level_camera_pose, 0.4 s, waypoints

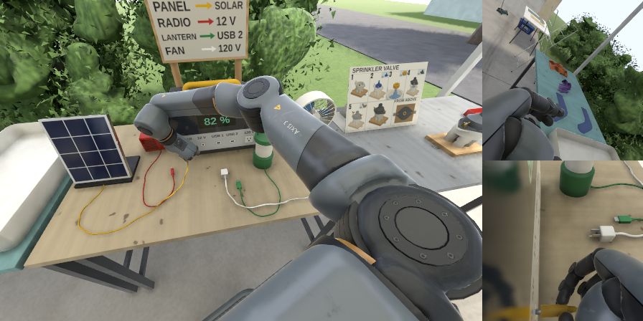R -219 489 511, -27 85 45, 88 41 -24, 0, tips 14 34 107, 25 54 109, 6 45 63, -14 43 56. L -555 121 -169, -16 25 95, 97 -15 21, 96, tips 17 13 122, 29 -106 123, 6 -107 125, -18 -107 121. Base. Head -32 46. Camera 540, 0 72 69, 100 0 0
R445622378473585545588541476000t500500500i500500500m500500500r500500500 L361530208484525595597485521096t500500500i500500500m500500500r500500500 B500500500 E500500

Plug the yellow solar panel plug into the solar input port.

R444622380473585545588541476000t506516492i499484489
